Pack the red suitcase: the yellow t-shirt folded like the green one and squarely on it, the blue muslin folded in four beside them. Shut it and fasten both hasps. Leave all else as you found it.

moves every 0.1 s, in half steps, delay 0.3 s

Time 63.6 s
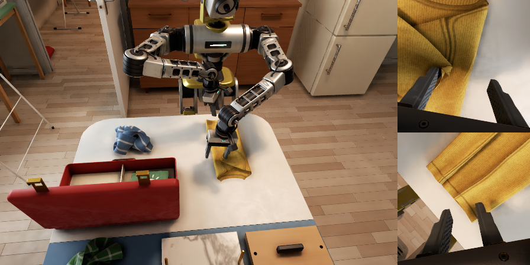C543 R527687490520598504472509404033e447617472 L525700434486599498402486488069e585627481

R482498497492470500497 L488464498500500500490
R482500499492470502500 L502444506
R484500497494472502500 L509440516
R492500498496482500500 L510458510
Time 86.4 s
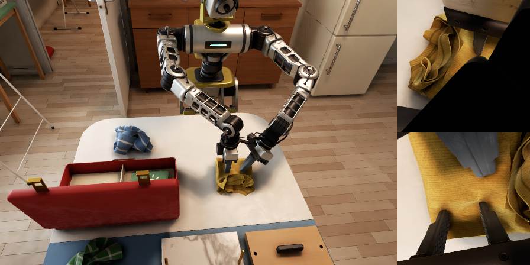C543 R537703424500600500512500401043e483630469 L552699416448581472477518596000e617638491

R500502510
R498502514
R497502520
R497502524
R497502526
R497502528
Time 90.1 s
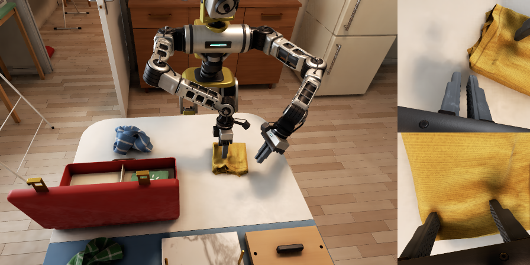C543 R535702444501599488512488401071e468624467 L567685419458588479481514597008e624629494

R502500486 L539484535506502490500
R500500488500500500510 L537486541506502488506
R500498488 L536486545508502488500
R502500488500500500507 L534488549508502490505
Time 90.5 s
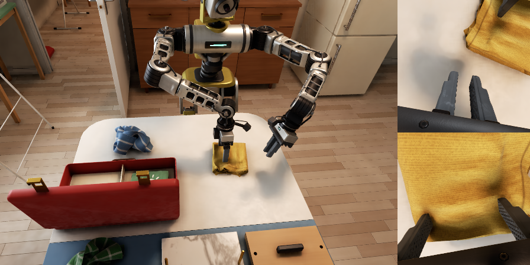C543 R535702441501599489512489401093e469625467 L576681425464592485484510598018e629624498

R502502490 L532490553508502492500
R500502492502500500500 L530490555508502490504
R500504494506500500500 L528492555506502490500e527482533
R500506496508500502500 L526494555506502492504
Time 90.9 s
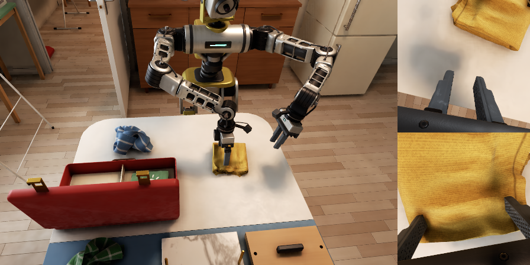C543 R535702438501599489512489401110e470626467 L584678436471595490486506599029e635621504

R500506500510500502500 L524496553506502494500
R500508500512500502500 L522498551506502492503
R500508500512500500500 L518498549506502492500
R500506500510500500500 L517498543
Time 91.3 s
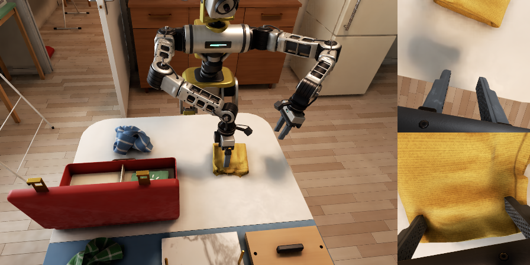C543 R535703438500600495512495401109e471627467 L590676448477597495487502599037e641619512

R500504500506500500500 L509500524502502498500
R502504500
hold
L500500500
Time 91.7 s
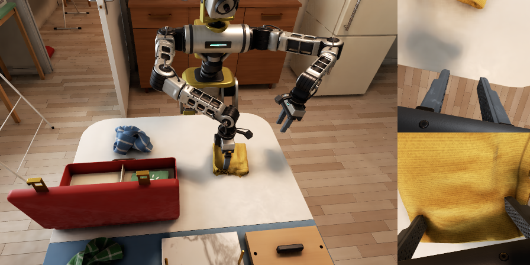C543 R535704438500600503512503401109e473629468 L593676457480598497488500599040e645619517

R500502500500502500500
R500502500500510500500
R500502500500520500500e500494500
R498502500500524500500
R498502502500526500500
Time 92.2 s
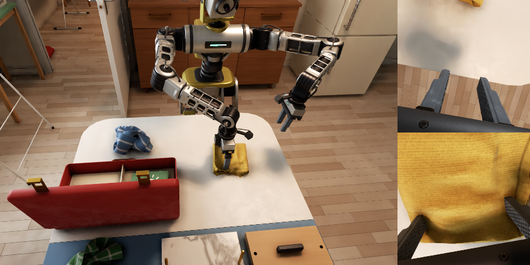C543 R535704438500600503509503400109e474629468 L593676457481598498489500599040e645619517

R500502502500528500500
R500502502500530500500
R500502502500530500500
R498502502500530500500
